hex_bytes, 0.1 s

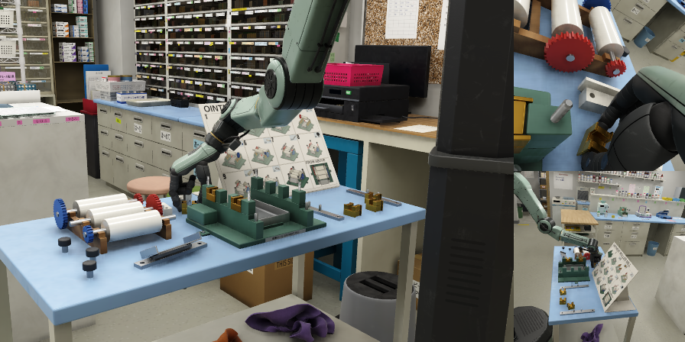R -168 399 1352, 0 100 0, -100 0 -10, 12, tips 19 35 148, 21 78 150, 8 52 87, -13 49 77. Base. Camera 420, 0 22 98, 100 -2 0

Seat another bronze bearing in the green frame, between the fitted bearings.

8007FF7C8800800800FFF8008008008008008008018027E28008017EE800800800
